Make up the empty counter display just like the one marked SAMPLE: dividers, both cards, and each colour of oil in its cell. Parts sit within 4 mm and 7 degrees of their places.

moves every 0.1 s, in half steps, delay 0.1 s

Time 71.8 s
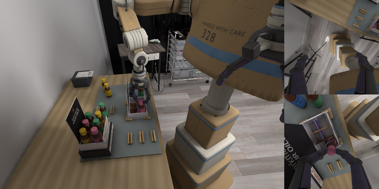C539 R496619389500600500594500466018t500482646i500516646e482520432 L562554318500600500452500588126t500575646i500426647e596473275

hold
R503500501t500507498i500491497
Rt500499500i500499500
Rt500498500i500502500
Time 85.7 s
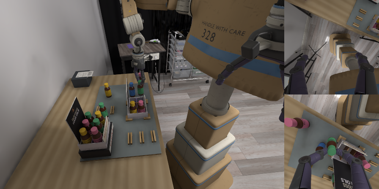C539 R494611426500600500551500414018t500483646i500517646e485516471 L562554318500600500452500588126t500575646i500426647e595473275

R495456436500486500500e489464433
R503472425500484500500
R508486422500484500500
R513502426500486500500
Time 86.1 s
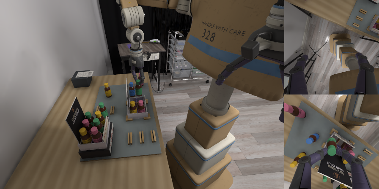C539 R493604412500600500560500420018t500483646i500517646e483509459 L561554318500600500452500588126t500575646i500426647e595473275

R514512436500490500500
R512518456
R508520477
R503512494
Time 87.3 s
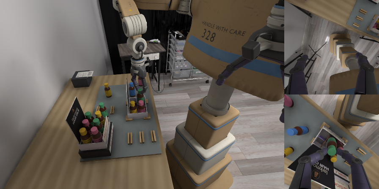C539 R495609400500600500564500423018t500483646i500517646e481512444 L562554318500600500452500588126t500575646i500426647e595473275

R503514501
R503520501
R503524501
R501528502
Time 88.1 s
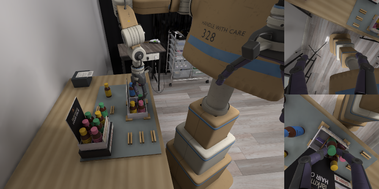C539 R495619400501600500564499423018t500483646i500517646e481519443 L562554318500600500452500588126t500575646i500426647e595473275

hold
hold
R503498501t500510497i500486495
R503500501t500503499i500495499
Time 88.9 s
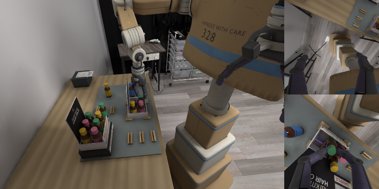C539 R495619400501600500564499423023t500480646i500520647e481520443 L562554318500600500452500588126t500575646i500426647e595473275

R496464516e502472515
R488470535e500474537
R474478559
R458484579
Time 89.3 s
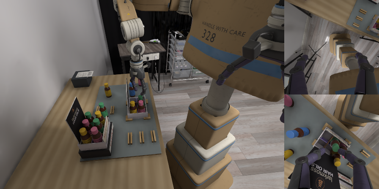C539 R493612404501600499564499423034t500475646i500525647e481515447 L562553317500600500452500588126t500575646i500426647e596473275

R448490587
R439492586
R433498575501500502500
R423500567
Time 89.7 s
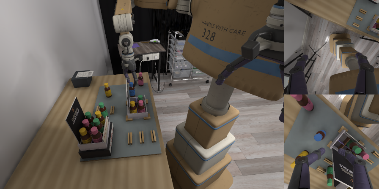C539 R481611422501600499564499423034t500475646i500525647e483513466 L562554318500600500452500588126t500575646i500426647e595472275

R413502554
R407502539
R404504525
R405504515
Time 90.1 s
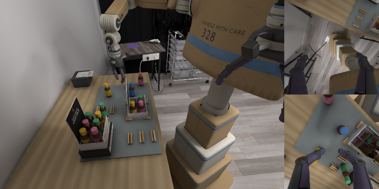C539 R462612432501600499564499423034t500474646i500525647e485514473 L561554318500600500452500588126t500575646i500426647e595472275

R413506506
R428504500
R451506496
R472508495
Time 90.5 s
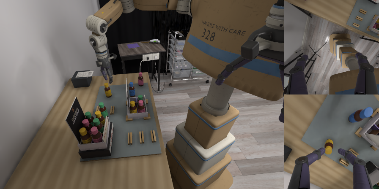C539 R444614434501600499564499423034t500474646i500525647e483516464 L561554318500600500452500588126t500575646i500426647e595472275

R489508497
R499502498
hold
hold
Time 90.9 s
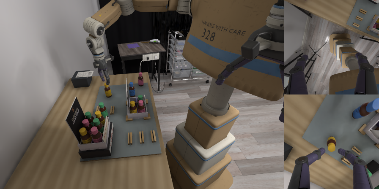C539 R442616433501600500564499423034t500474646i500525647e482518459 L562554318500600500452500588126t500575646i500426647e595472275

hold
R504510500t500505500i500495500
R504522500
R504522500t500505500i500495500
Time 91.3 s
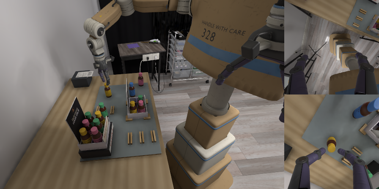C539 R442618433500600500564499423029t500477646i500523647e482519459 L562554318500600500452500588126t500575646i500426647e595472275

R502514499t500505500i500495500
R502506499t500505500i500495500
R504502500t500502500i500495500
Rt500503499i500495498
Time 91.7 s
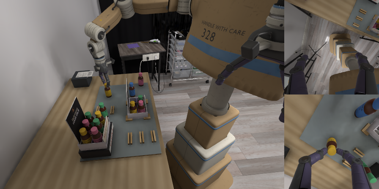C539 R441621433500600500564500423020t500482646i500519647e482521458 L561554318500600500452500588126t500575646i500426647e595472275

R504498500t500508497i500488495
R504494500t500513494i500482492e496510498
R504490500t500514494i500481492e500506500
R511478499e502498508
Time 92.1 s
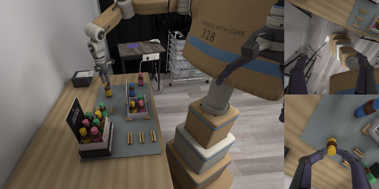C539 R442621433500600500564500423018t500483646i500517646e482522459 L561554318500600500452500588126t500575646i500426647e595473275

R520464495i500481492e499482514
R545452490
R567446485
R583444480
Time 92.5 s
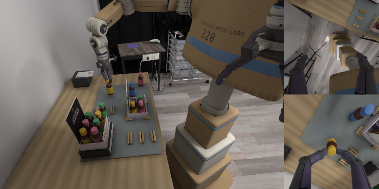C539 R448614432500600500564500423018t500483646i500517646e483519464 L561554318500600500452500588126t500575646i500426647e596473275

R590446476e510470526
R597448472e509470520
R596456470e506474506
R593466465e500476493
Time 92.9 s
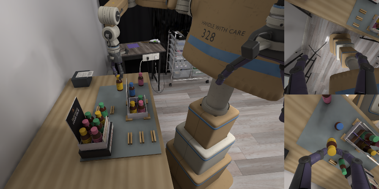C539 R466603427499600500564500423018t500483646i500517646e485512472 L562554318500600500452500588126t500575646i500426647e595473275

R593476461
R589492454
R584508450
R569524451
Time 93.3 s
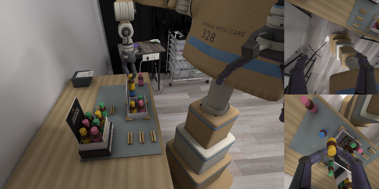C539 R484600419499600500564500423018t500483646i500517646e485509468 L562554318500600500452500588126t500575646i500426647e596473275

R552532459
R534532471500500500500
R521526484
R509516492
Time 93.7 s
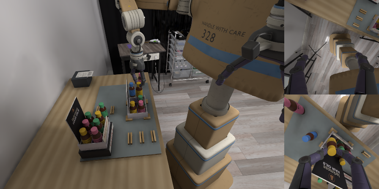C539 R494607411500600500564501423018t500483646i500517646e482513457 L562554318500600500452500588126t500575646i500426647e595473275

hold
R503498501
hold
hold
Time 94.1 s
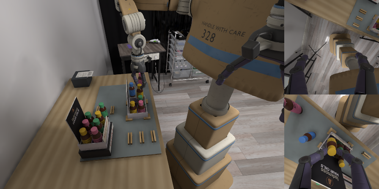C539 R494609410500600500564500423018t500483646i500517646e481515455 L562554318500600500452500588126t500575646i500426647e596473275

hold
R500500500499500498500
R500504500
R501510502499500498500
R503516501e499504494
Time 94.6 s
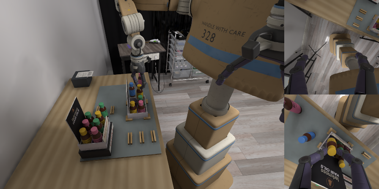C539 R494610410501600500564499423018t500483646i500517646e481515456 L562554318500600500452500588126t500575646i500426647e596473275

R503522501e499512494
R503524501e499518494
R503526501e498522497
R503524501e499518491
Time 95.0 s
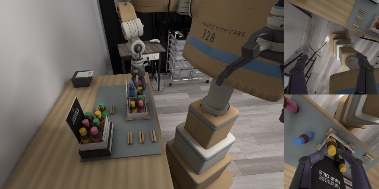C539 R494615410501600500564499423018t500483646i500517646e481518455 L562554318500600500452500588126t500575646i500426647e596473275

R503520501
R503512501
hold
R503500501
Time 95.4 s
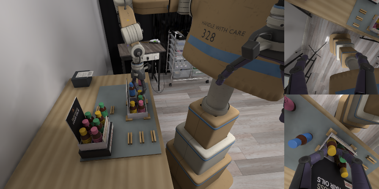C539 R494620410501600500564499423018t500483646i500517646e481521454 L562554318500600500452500588126t500575646i500426647e595473275

hold
hold
R503498501t500510497i500485495
Rt500503499i500495499
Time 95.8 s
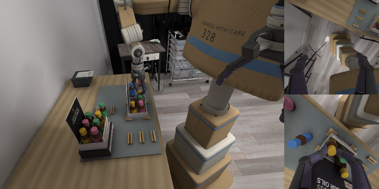C539 R494620410501600499564499423018t500483646i500517646e481521454 L562554318500600500452500588126t500575646i500426647e595473275

Rt500499500i500501500
R502494499t500497500i500503500
R503480501t500495500i500505500
R503468505498498501500t500493500i500506500
R504468523497492502500t500495500
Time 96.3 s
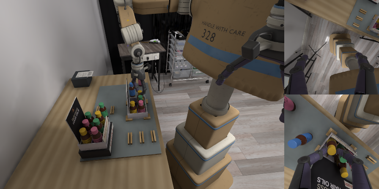C539 R494619410501600499564499423025t500479646i500520647e481521455 L562554318500600500452500588126t500575646i500426647e595473275

R505480545496486505500
R504488576492478507500
R504492599487470510500
R504496611484464512500
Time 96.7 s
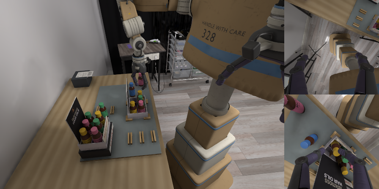C539 R494614419498600496571498430034t500474646i500525647e483518468 L562554318500600500452500588126t500575646i500426647e595473275

R505500617485460513500
R505500617486460512500
R504500611486464512500
R503500597489474509500
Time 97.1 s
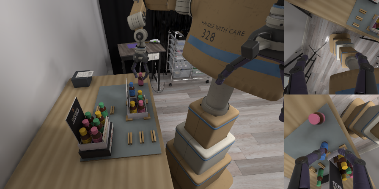C539 R494614443493598483588498452034t500474646i500525647e506522503 L562553318500600500452500588126t500575646i500426647e595473275

R504500583492482507500e613518553
R504502555498490504500e569514527
R504506535e537510513
R503506517
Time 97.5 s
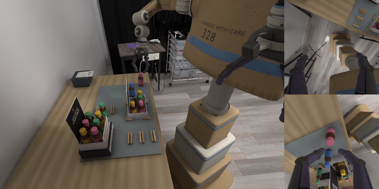C539 R494615460491596475594500465034t500474646i500525647e530526517 L562554318500600500452500588126t500575646i500426647e595473275

hold
hold
hold
R503510501t500505500i500494500
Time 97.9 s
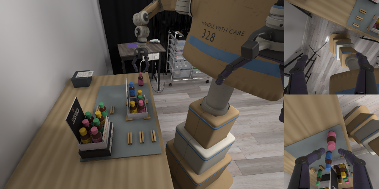C539 R494616462491597476594500465034t500474646i500525647e532526517 L561554318500600500452500588126t500575646i500426647e595473275

R501522502
R501522502t500505500
R503516501t500505500i500494500
R502508499t500505500i500494500
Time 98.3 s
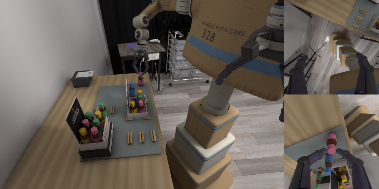C539 R494620463491597476594500465023t500480646i500520647e530526517 L561554318500600500452500588126t500575646i500426647e595473275

Rt500502500i500494500e492494498
R503498498t500504498i500493497
Rt500509496i500486494
R502496499t500514494i500481491
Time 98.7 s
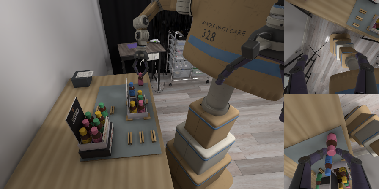C539 R494621462491597476594500465019t500481646i500517647e529525516 L562554318500600500452500588126t500575646i500426647e595473275

R503492498
R507480492i500481492
R509466479
R508452454
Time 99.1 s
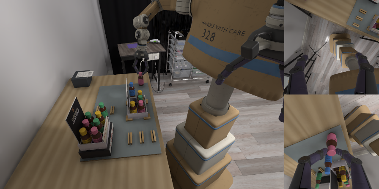C539 R495619461491597476594500465018t500482645i500517646e530525517 L561554318500600500452500588126t500575646i500426647e595473275

R506444430
R499442413
R488440403
R480440401
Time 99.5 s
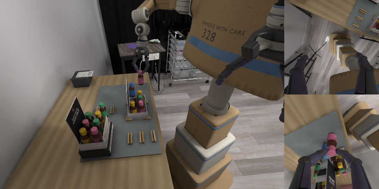C539 R495608447491597476594500465018t500482645i500517646e520523513 L562554318500600500452500588126t500575646i500426647e595473275

R477444400500502500500
R477446400500518500500e402460402
R476448398500536500500e409446386
R479450395500554500500
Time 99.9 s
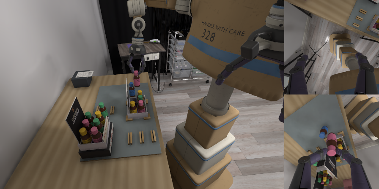C539 R489597426489597477591500458018t500482645i500517646e499517496 L561554318500600500452500588126t500575646i500426647e595473275

R484454399498560501500
R488460403497558499500e460436366
R493468416497550499500e481438377
R497482442498538501500e492458410
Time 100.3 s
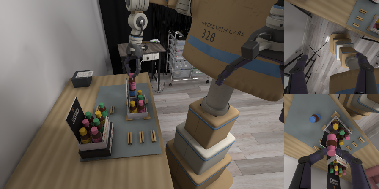C539 R485589405481597483567500426018t500482645i500517646e485504468 L561554318500600500452500588126t500575646i500426647e595473275

R500502468498524501500
R502532487500518500500
R501558497500516500500
R503576501
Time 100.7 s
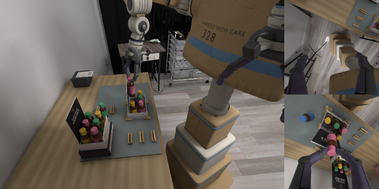C539 R485592399478597487553500415018t500482645i500517646e484500453 L562554318500600500452500588126t500575646i500426647e596473275

R503576501
R504560502498500501500
R504542502
R504520502
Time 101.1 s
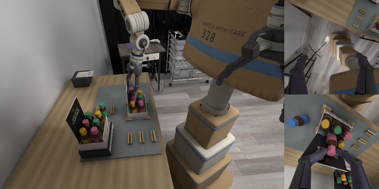C539 R485607399478597487550500413018t500482645i500517646e481512449 L561554318500600500452500588126t500575646i500426647e596473275

hold
hold
hold
R503502501
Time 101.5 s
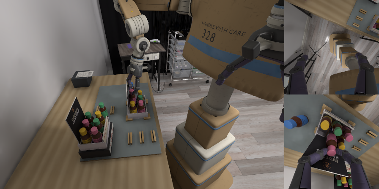C539 R485609399478597487550500414018t500482645i500517646e481514450 L562554318500600500452500588126t500575646i500426647e596473275

R503506501498500501500
R503512501
R503516501
R503522501
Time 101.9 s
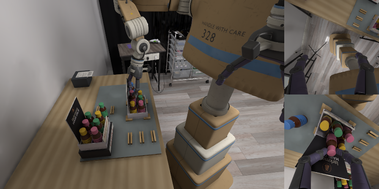C539 R485611399477596486550499414018t500482645i500517646e481516450 L562554318500600500452500588126t500575646i500426647e596473275

R503524501
R503526501
R503524501
R503520501
